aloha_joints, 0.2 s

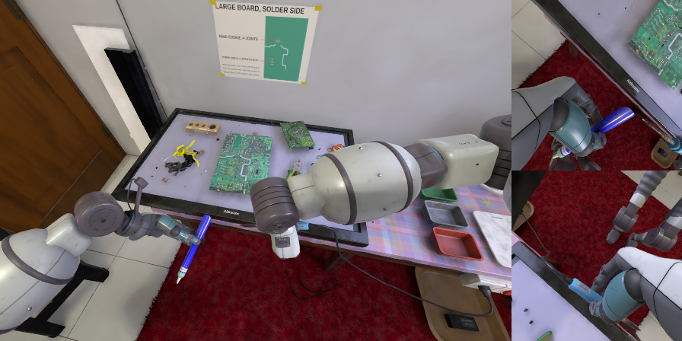R joints 107 36 -107 134 61 -90 -76, 474 -95 735, 65 -15 -74, -76 -6 -65, 13, tips 19 42 152, 31 75 154, 6 76 155. L joints 22 55 -14 128 71 -73 97, 448 186 710, -25 -86 -43, -41 -31 86, 19, tips 21 -37 153, 29 -76 154, 6 -75 154. Torso joints 372. Base. Head 0 52. Camera 231 0 1315, 62 0 -78, 0 -100 0
[0.390, 0.968, -0.243, 2.234, 1.248, -1.280, 1.698, 0.16, 0.021, -0.037, 0.153, 0.029, -0.076, 0.154, 0.006, -0.075, 0.154, 1.861, 0.629, -1.859, 2.333, 1.072, -1.576, -1.323, 0.11, 0.019, 0.042, 0.152, 0.031, 0.075, 0.154, 0.006, 0.076, 0.155, 0.372, 0.000, 0.000, 0.000, -0.001, 0.902]

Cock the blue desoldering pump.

[0.456, 0.889, -0.305, 2.234, 1.163, -1.346, 1.918, 0.03, 0.021, -0.048, 0.150, 0.029, -0.071, 0.152, 0.006, -0.069, 0.151, 1.787, 0.619, -1.885, 2.404, 0.986, -1.575, -1.206, 0.00, 0.022, 0.071, 0.140, 0.030, 0.056, 0.147, 0.006, 0.065, 0.150, 0.372, 0.000, 0.000, 0.000, -0.001, 0.902]
